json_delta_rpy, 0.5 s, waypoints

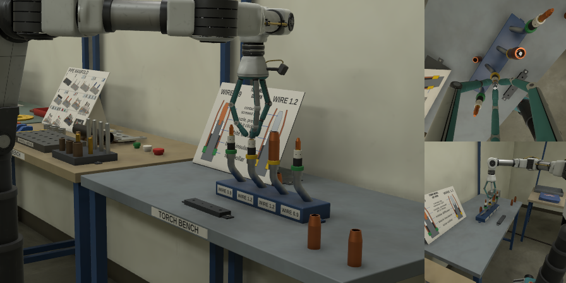R 570 -354 195, 0 0 -100, -100 10 0, 18, tips 0 -15 200, 13 8 199, -14 8 200. Base. Camera -818 -1569 482, 70 69 -17, 70 -71 1

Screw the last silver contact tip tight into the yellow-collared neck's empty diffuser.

{"arm": {"position": {"x": 0.5, "y": -0.4, "z": -0.3}, "rotation": {"roll": 0.1, "pitch": -0.2, "yaw": 74.7}, "grip": 0.10, "thumb": {"thumb_x": 0.0, "thumb_y": 0.1, "thumb_z": 0.0}, "index": {"index_x": -0.1, "index_y": -0.2, "index_z": -0.1}, "middle": {"middle_x": 0.1, "middle_y": 0.0, "middle_z": 0.1}}}
